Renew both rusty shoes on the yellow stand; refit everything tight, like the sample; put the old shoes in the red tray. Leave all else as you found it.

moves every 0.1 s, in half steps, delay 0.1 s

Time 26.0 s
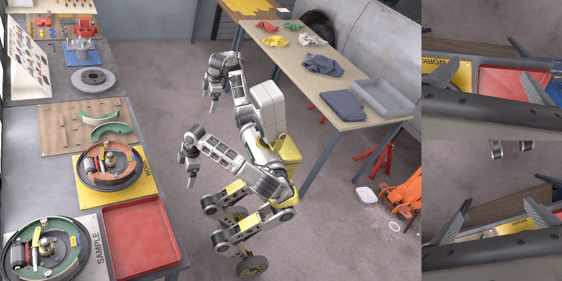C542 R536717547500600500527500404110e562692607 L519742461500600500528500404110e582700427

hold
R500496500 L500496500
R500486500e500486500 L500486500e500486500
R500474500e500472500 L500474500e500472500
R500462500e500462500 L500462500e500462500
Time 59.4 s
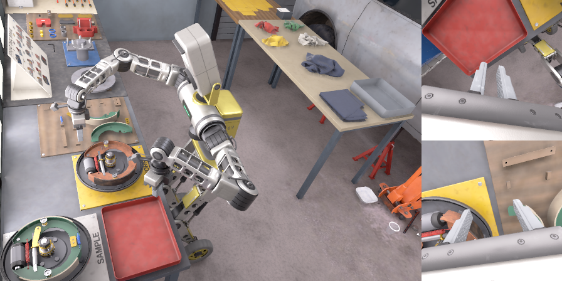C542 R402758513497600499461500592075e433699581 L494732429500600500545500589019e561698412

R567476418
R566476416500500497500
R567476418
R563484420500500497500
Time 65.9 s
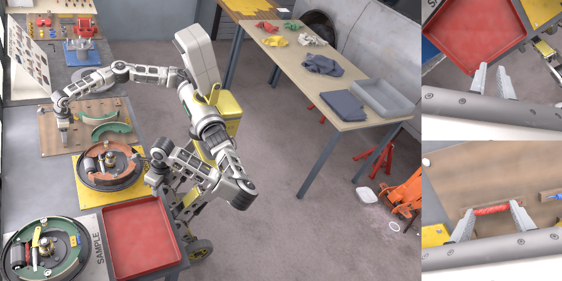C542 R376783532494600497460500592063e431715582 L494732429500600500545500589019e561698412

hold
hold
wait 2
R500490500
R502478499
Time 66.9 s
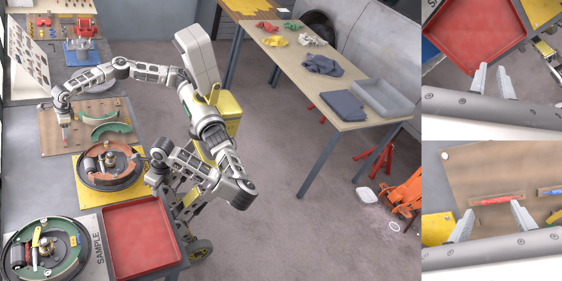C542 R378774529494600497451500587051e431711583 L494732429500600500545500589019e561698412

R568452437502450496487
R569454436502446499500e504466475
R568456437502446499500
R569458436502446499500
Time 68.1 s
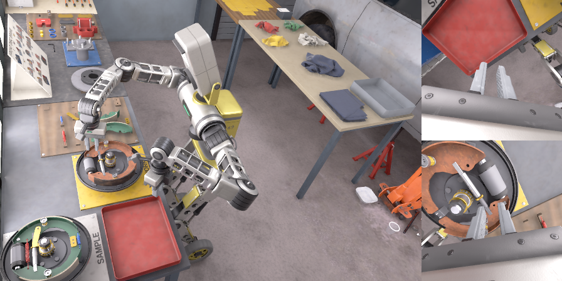C542 R424751486500600499401500486023e438698559 L494732429500600500545500589019e561698412

R554526449500460500500
R534546468500474500500
R513556488500488500500
R504554495
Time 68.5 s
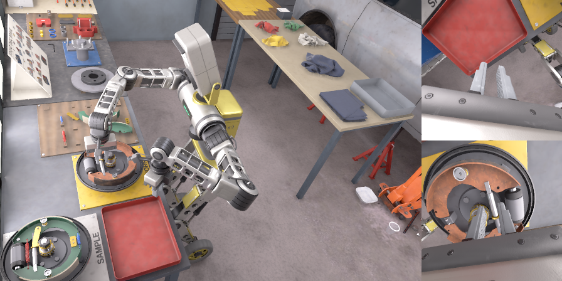C542 R434757477500600500408500461023e443701549 L494732429500600500545500589019e561698412

R500542500
R500528500
R500522500
R500518500
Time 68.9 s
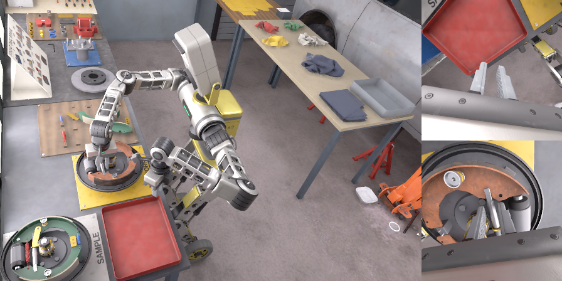C542 R434766477500600500408500461023e442705548 L494732429500600500545500589019e561698412

R500510500
R498504501
hold
hold
R500500500500500500477
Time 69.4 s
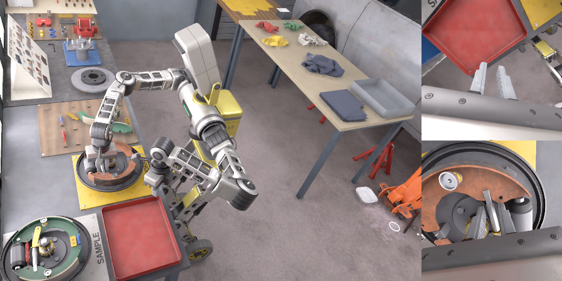C542 R434768477500600500408500461023e442707548 L494732429500600500545500589019e561698412

hold
hold
hold
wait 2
R500486500
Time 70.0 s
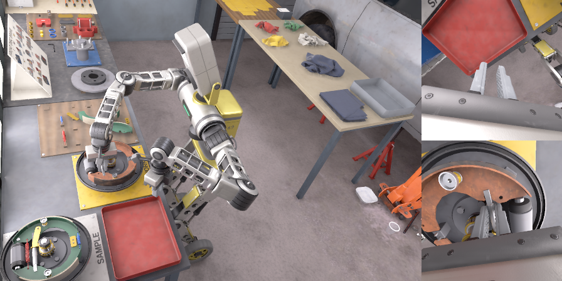C542 R434768477500600500408500461013e442707548 L494732429500600500545500589019e561698412

R501470502
R498452504
R493444510
R473454534
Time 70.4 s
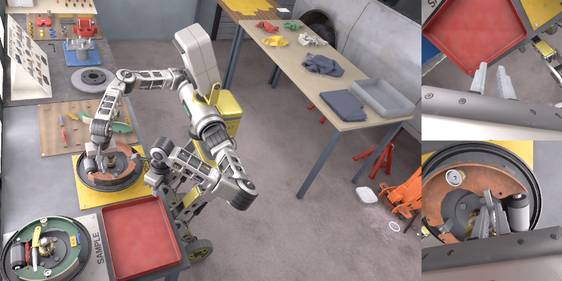C542 R434762477500600500408500461013e442704549 L494732429500600500545500589019e561698412

R450472560
R438488574
R435496578
R437500580
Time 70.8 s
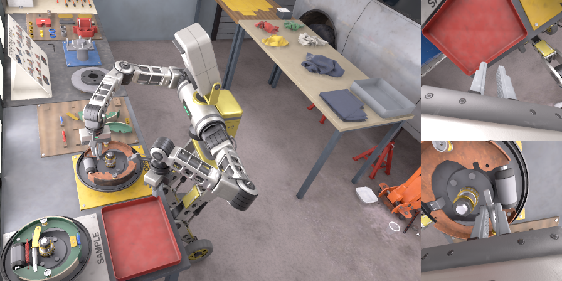C542 R425755488500600499408500461013e438700559 L494732429500600500545500589019e561698412

R437502580e483496566
R437512577
R438520574
R442534574
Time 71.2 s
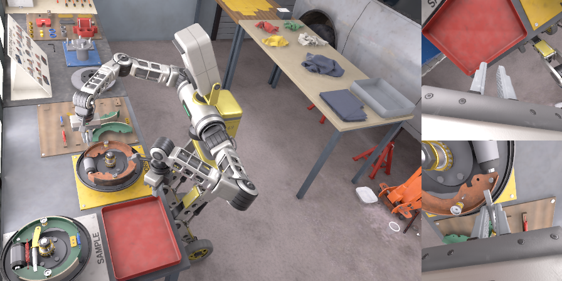C542 R411756505500600499408500461013e434700574 L494732429500600500545500589019e561698412

R444544570
R444552567
R448556564
R456560556
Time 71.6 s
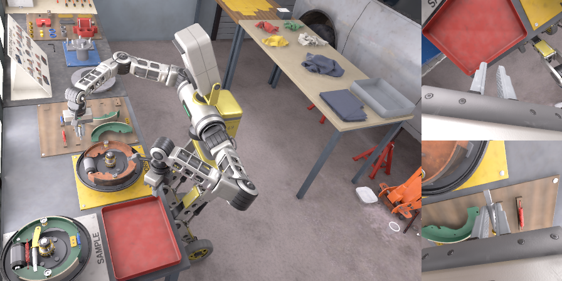C542 R399765521500600500408500461013e432706585 L494732429500600500545500589019e561698412

R464560543
R482556523
R494550509
R500538500
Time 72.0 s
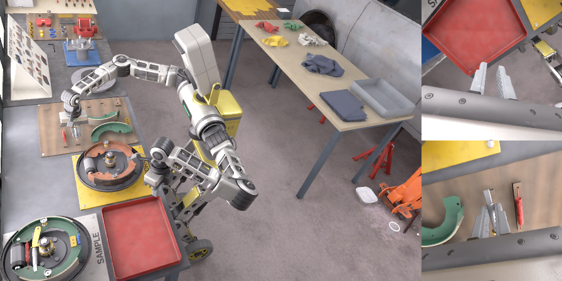C542 R391778530500600500408500461013e431713589 L494732429500600500545500589019e561698412

R499524498
R500512500
hold
hold
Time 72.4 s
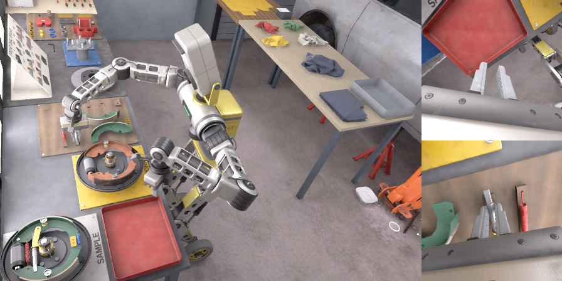C542 R391784530500600500408500461013e431716589 L494732429500600500545500589019e561698412

hold
R500500500500500500511
hold
hold
R500500500
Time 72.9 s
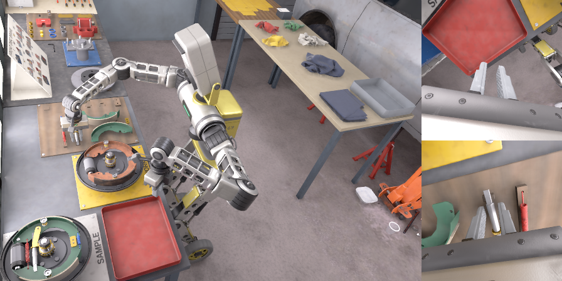C542 R391785530500600500408500461024e431716589 L494732429500600500545500589019e561698412

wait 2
R500488500
R500474500
R503460498500506500500
R509452496500516500509
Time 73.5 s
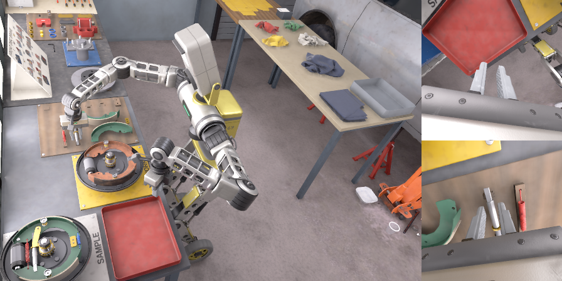C542 R391781530500600500408500461024e431714589 L494732429500600500545500589019e561698412

R525450487500540500500e501464502
R541452478500564500500
R551456471500574500500
R555460470502576499500
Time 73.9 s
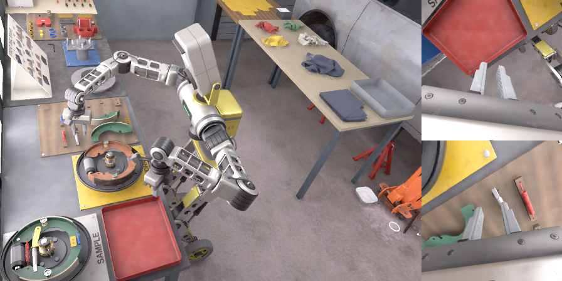C542 R398770527499600500400499495033e432708590 L494732429500600500545500589019e561698412

R555462470502578499500
R555462470500580500500
R556464472499580498500
R558466471499580498500
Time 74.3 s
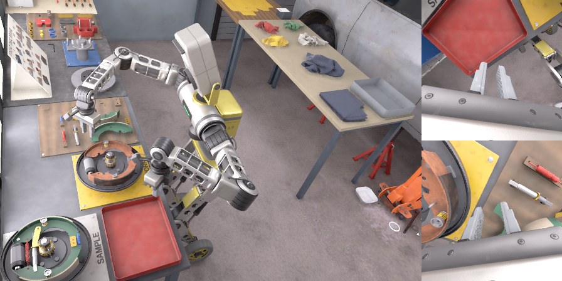C542 R410762520499600500414499551033e432702589 L494732429500600500545500589019e561698412

R558474468500580500500
R557480469500580500500e508470480
R555488470500574500500
R552494473502566499500
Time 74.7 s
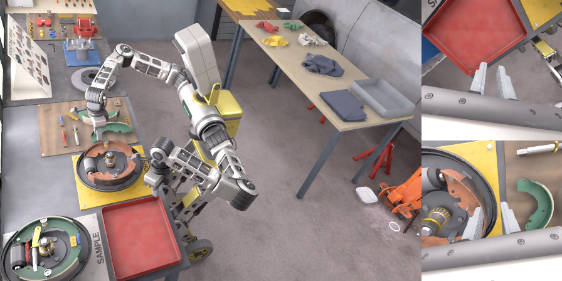C542 R422756514499600500457500590033e434696585 L494732429500600500545500589019e561698412

R541506478500556497500
R525516487500544500500
R513524493500524500500
R503526498
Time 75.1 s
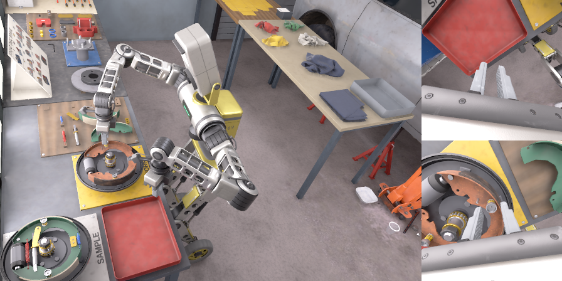C542 R430758510500600500493500600033e435693581 L494732429500600500545500589019e561698412

R500518500
hold
hold
hold
R500500500500500500468
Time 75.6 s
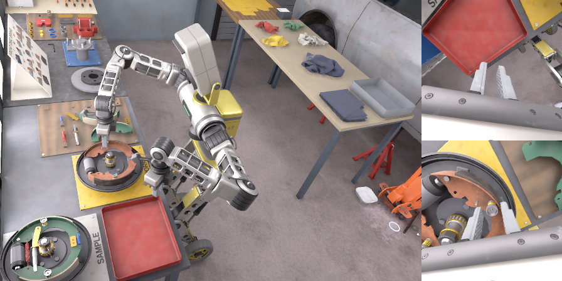C542 R430761509500600500494500600033e434695580 L494732429500600500545500589019e561698412

hold
hold
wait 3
R500496500
R500494500500494500500
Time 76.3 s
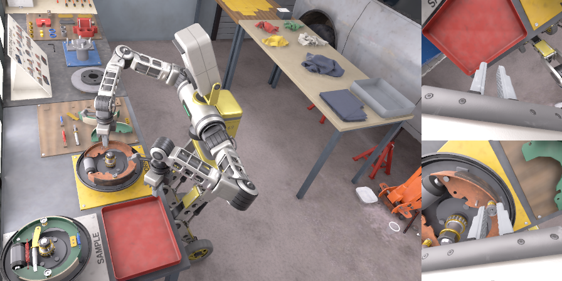C542 R430761510500600500494500600019e434695580 L494732429500600500545500589019e561698412

R500494500500456500500
R500494500498414501500
R500494500498394501500
R500494500500390500500
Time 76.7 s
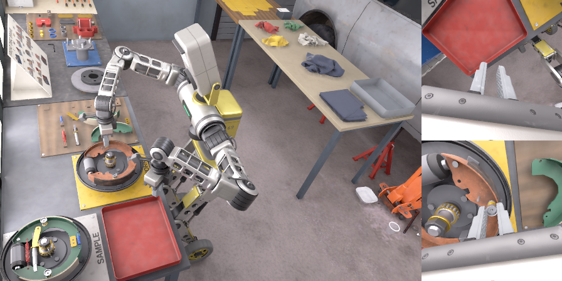C542 R430761509500600500453500589019e434696581 L494732429500600500545500589019e561698412

R500494500499390498500e498506501
R500494500499392498500
R500494500500392500500
R500494500500390500500
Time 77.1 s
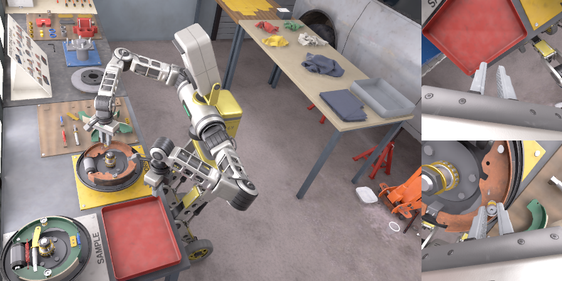C542 R430761509500600500404500527019e433699581 L494732429500600500545500589019e561698412

R500494500500390500500
R500494500498398501500
R501502502500436500500
hold
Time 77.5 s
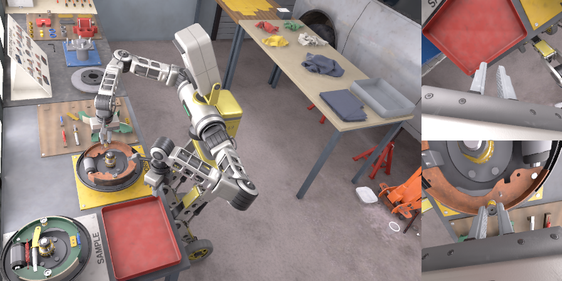C542 R430760509500600500412499453019e433701582 L494732429500600500545500589019e561698412

R500502500
hold
R500500500
R500494500
R498486504
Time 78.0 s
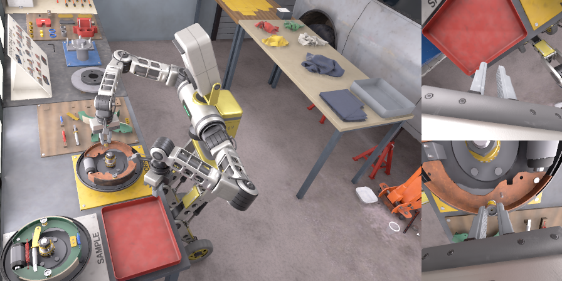C542 R430760510500600500413500450019e433702581 L494732429500600500545500589019e561698412

R486480518500498500500
R471482535
R456498556
R446516568500498500500e501506563
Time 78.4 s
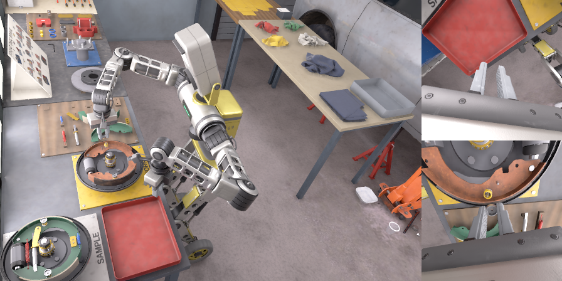C542 R426757515500600500414500449019e433701585 L494732429500600500545500589019e561698412

R440532575
R442536574500496500500
R444540572
R442540571500498500500
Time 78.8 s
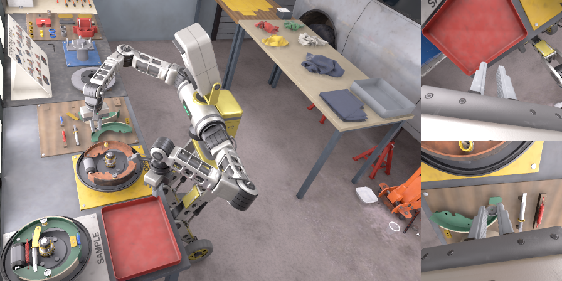C542 R413764531500600500415500447019e433704599 L494732429500600500545500589019e561698412

R442542571500498500500
R446544568
R455550557501498502500
R466556542
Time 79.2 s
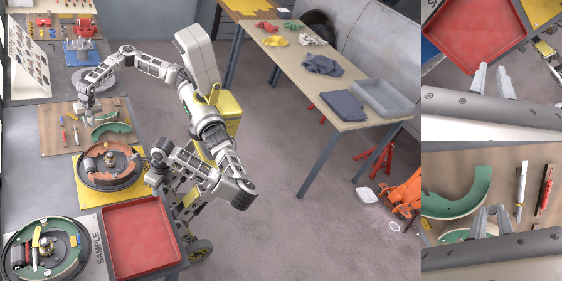C542 R401773546500600500416500446019e435709608 L494732429500600500545500589019e561698412

R482554523
R493548507
R500538500
R502526499
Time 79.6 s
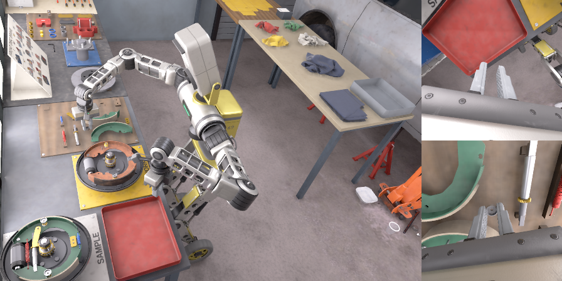C542 R398784550500600500416500446019e435714610 L494732429500600500545500589019e561698412

R502512499
hold
R500500500
R500500500
R500500500500498500513
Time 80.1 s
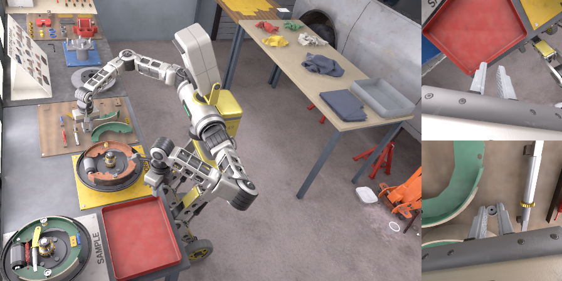C542 R398787550500600500416500446019e435716610 L494732429500600500545500589019e561698412

hold
R500500500500500500500
hold
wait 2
R500492500e500488500 Le500500500
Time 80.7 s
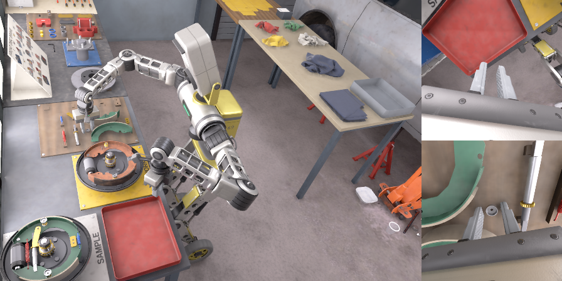C542 R398787550500600500416500445032e435716610 L494732429500600500545500589019e561698412

R500480500
R500458497
R505442494
R520436473500504500500
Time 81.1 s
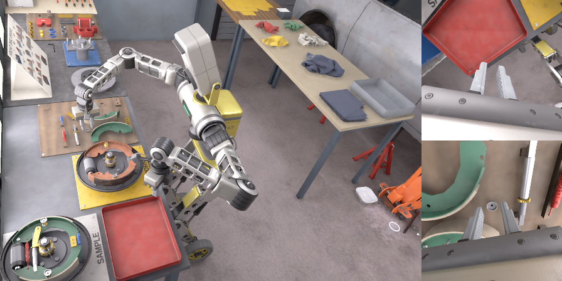C542 R398781550500600500416500445032e435713610 L494732429500600500545500589019e561698412

R536440454500506500494
R547448439500508500500
R554454432500508500500
R558458429500508500500
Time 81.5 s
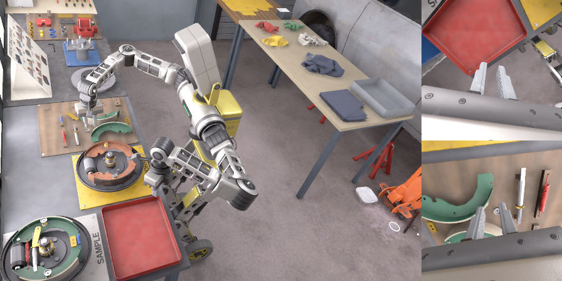C542 R406768539499600500414499449026e434708607 L494732429500600500545500589019e561698412

R558458429499510498500
R556460428499510498500e496470446
R556466428502508499500
R558478426500508500500
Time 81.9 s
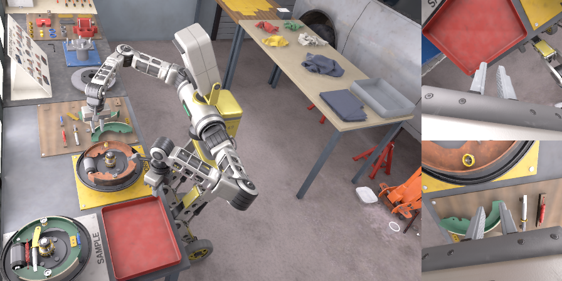C542 R419759524500600500411500455026e433702596 L494732429500600500545500589019e561698412

R555490429500508500500
R542506445500506500500
R528518463499504498500
R514524482
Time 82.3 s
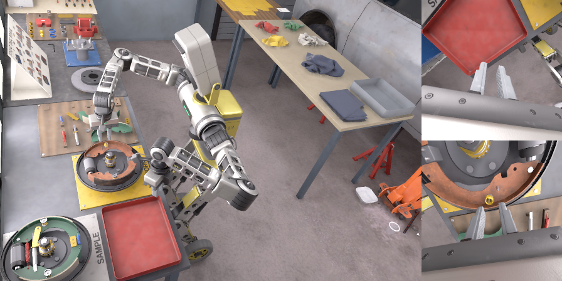C542 R429758510500600501408500460026e433700583 L494732429500600500545500589019e561698412

R505524497
R500522500
R498518501
R500512500
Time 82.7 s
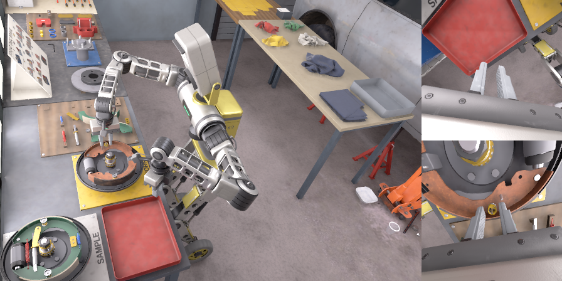C542 R430763509500600500408500460026e432702581 L494732429500600500545500589019e561698412

hold
hold
hold
R500500500500500500474
hold
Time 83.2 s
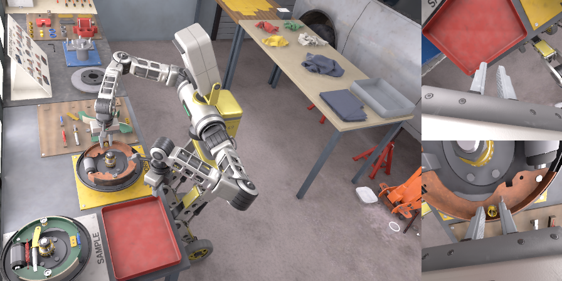C542 R430764509500600500408500460026e432703581 L494732429500600500545500589019e561698412

hold
hold
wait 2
R498486501
R498474501
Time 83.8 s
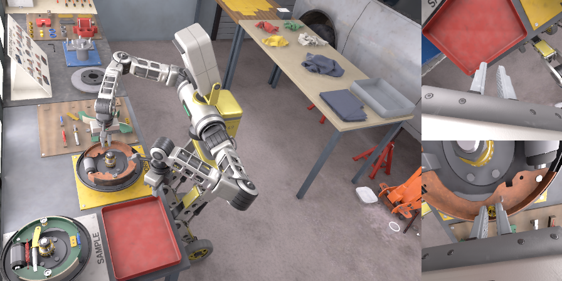C542 R430764509500600500408500460015e432703581 L494732429500600500545500589019e561698412

R500470500
R501468502
R505458514
R510454532
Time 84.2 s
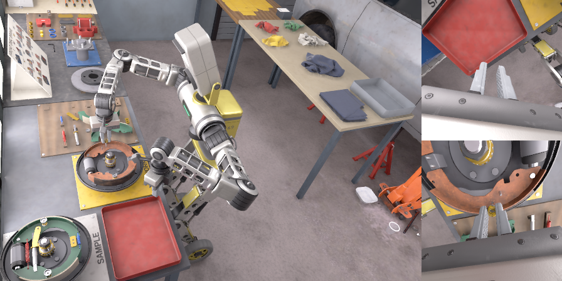C542 R430757509500600500408500460015e433700581 L494732429500600500545500589019e561698412

R521478561
R530512587
R532540593e507512589
R531556588
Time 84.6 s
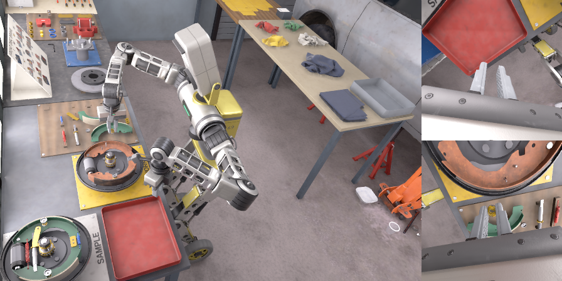C542 R435755524500600499408500460015e433698594 L494732429500600500545500589019e561698412

R531564584
R527568579
R521570556
R513570532
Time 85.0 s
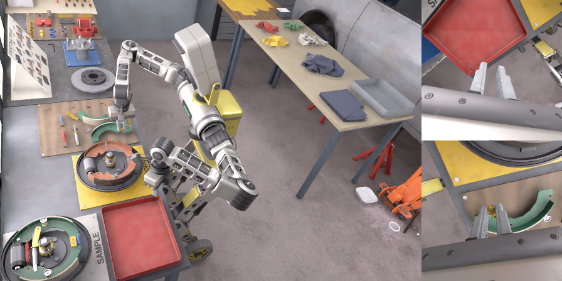C542 R442769541500600500408500460015e436704612 L494732429500600500545500589019e561698412

R505566514
R501558504
R499542498
R499526498e497506490
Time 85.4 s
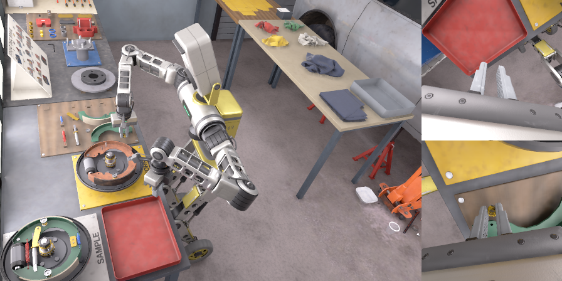C542 R443783544501600500408500460015e437711614 L494732429500600500545500589019e561698412

R500514500
hold
hold
hold
R500500500500500500511
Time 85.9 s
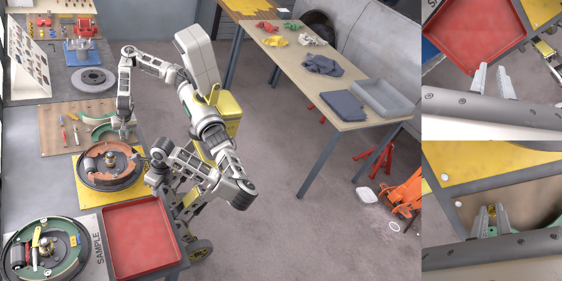C542 R443785544500600500408500460015e436712614 L494732429500600500545500589019e561698412

hold
hold
hold
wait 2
R500486500
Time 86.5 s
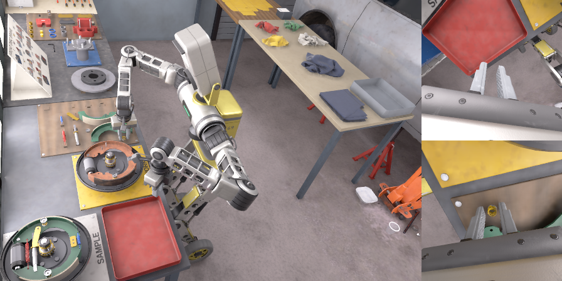C542 R443785544500600500408500460026e436712614 L494732429500600500545500589019e561698412

R500470500500502500500
R500452493500508500500
R500436483500518500506
R504428460500534500500
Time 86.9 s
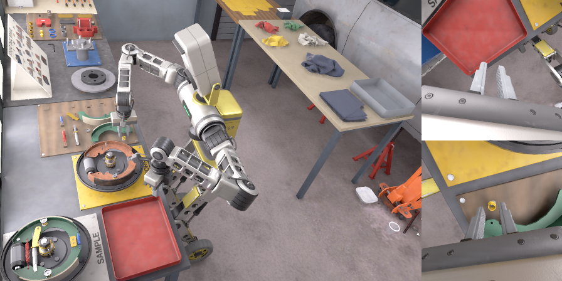C542 R443777543500600500407500464026e437710614 L494732429500600500545500589019e561698412

R506428437501550502500
R506430422501562502500e486454422
R507436417500566500500e491454415
R508446411499568498500e496462412
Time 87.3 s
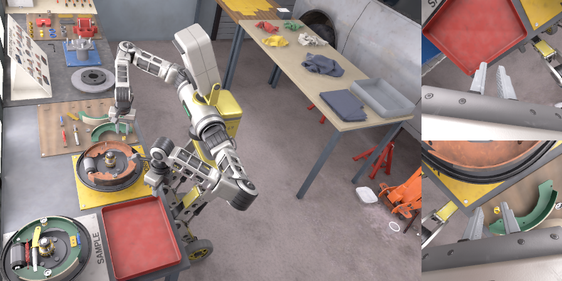C542 R444762529499600500400499503032e434701602 L494732429500600500545500589019e561698412

R509458405499568498500e501468406
R508466401500568500500
R508474398500566500500
R508482398500566500500
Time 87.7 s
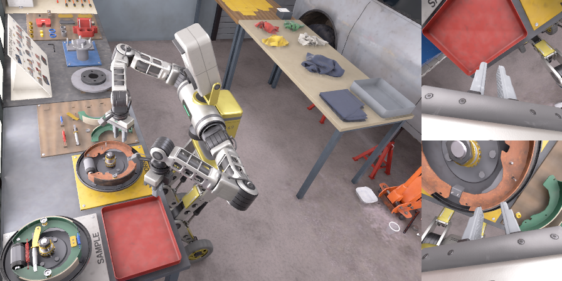C542 R445753508500600500414500551032e434694582 L494732429500600500545500589019e561698412

R507486397498568501500
R507494397498568501500
R507502397500566500500
R508516398500566500500
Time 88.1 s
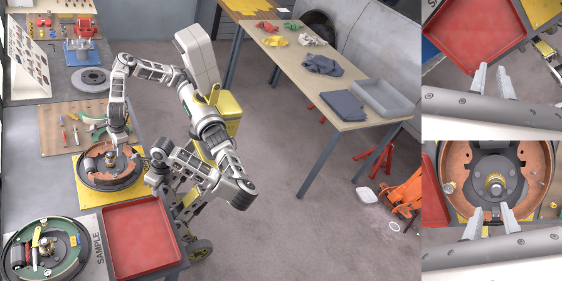C542 R447750486500600500450500586032e440692560 L494732429500600500545500589019e561698412

R507526404498562501500
R505534428498550501500
R502538454498536501500
R499538478498520501500
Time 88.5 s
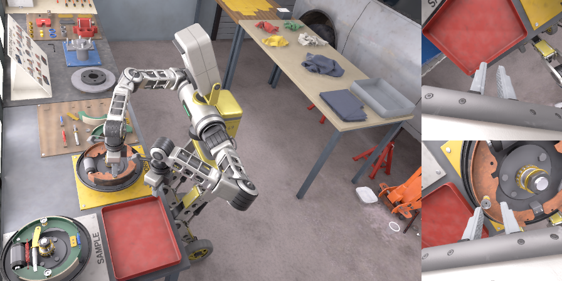C542 R449756467500600500489500599032e450696541 L494732429500600500545500589019e561698412

R499530491
R497518500
hold
hold
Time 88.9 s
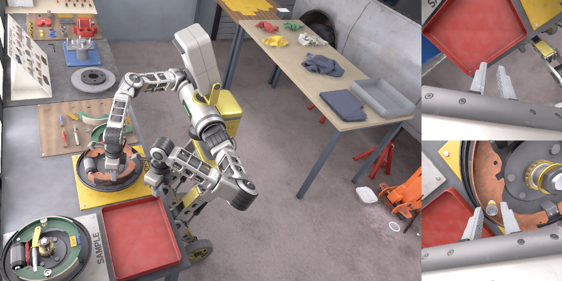C542 R449761466500600500495500600032e451700538 L494732429500600500545500589019e561698412

hold
R500500500500500500468
hold
hold
hold
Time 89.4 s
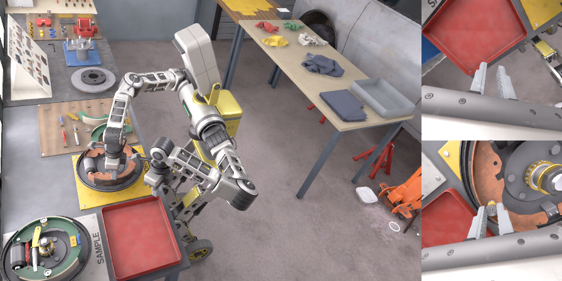C542 R449761466500600500495500600019e451700538 L494732429500600500545500589019e561698412

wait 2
R500496500
R500494500500492500500
R500494500500454500500
R500494500500414500500
R500494500500396500500
